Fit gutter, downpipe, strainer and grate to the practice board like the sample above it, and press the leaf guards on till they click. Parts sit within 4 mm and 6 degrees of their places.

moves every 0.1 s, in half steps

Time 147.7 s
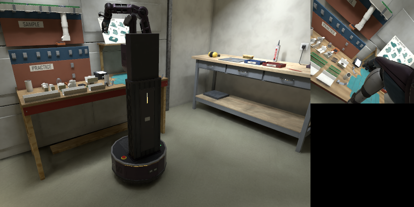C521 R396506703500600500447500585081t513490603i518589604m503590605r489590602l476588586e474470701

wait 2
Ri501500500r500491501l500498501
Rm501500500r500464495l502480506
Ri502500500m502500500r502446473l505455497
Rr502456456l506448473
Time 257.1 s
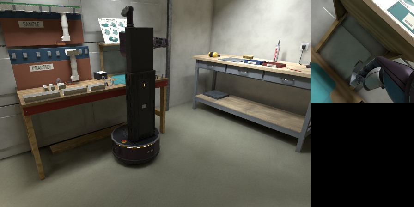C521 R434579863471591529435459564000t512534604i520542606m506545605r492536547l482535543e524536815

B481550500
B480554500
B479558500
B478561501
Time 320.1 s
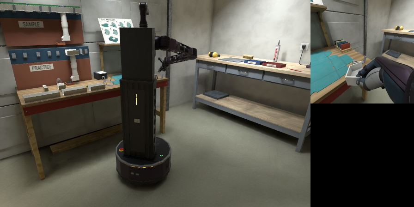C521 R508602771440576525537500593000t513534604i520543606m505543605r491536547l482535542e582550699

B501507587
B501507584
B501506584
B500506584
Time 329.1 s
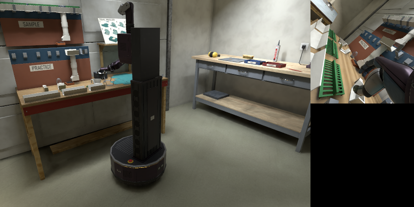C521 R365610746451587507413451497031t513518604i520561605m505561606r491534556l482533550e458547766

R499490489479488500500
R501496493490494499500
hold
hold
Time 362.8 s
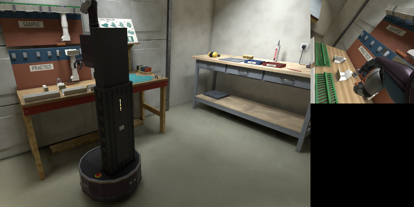C521 R326584707463593506410463522031t513518604i520561605m505561605r492534556l482533550e423534727

B497490502
B495486502
B493482503
B492478504
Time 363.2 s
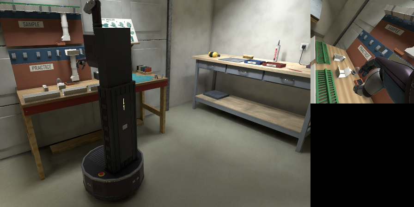C521 R332584711463593505410462521031t513518604i520561605m505561605r492534556l482533550e427534731

B491474504
B489470505
B488467505
B487464506
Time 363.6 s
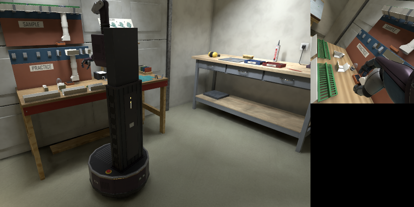C521 R342584717463593505409462520031t513518604i520561605m505561605r492534556l482533550e437534738

B486460507
B485457507
B483453507
B482451508
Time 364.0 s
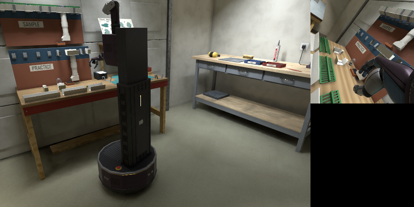C521 R357584727463593504409462518031t513518604i520561605m505561605r492534556l482533550e451534750

B482448509
B481445509
B480444509
B479441509
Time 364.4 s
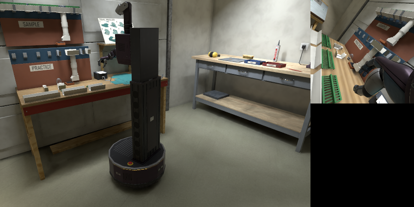C521 R375584739462593503409462515031t513518604i520561605m505561605r492534556l482533550e468534765

B478439510
B478438510
B478436511
B477435511
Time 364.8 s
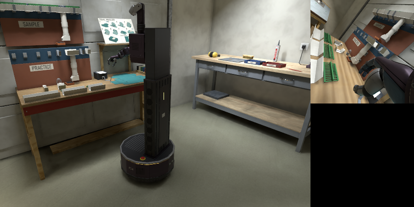C521 R396584754462593502408462512031t513518604i520561605m505561605r492534556l482533550e487534782

B477435511
B476433511
B476433510
B477433510
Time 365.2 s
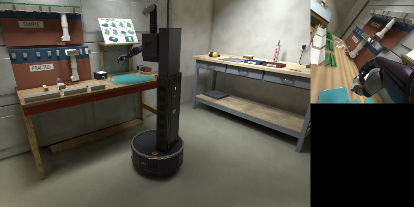C521 R417584771462593501408462509031t513518604i520561605m505561605r492534556l482533550e507534802

B477434511
B477434511
B477434511
B477435511
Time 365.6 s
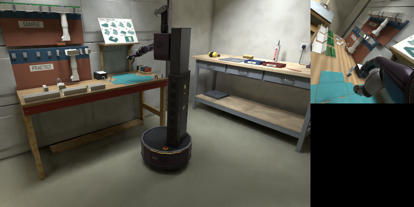C521 R434584786462593499408462506031t513518604i520561605m505561605r492534556l482533550e526534822

B477437510
B478439510
B479440510
B479441510
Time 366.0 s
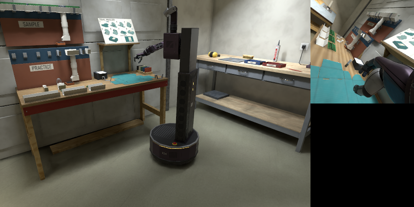C521 R455584804462593498407462503031t513518604i520561605m505561605r492534556l482533550e544534841

B480443509
B481446509
B482449508
B483451508
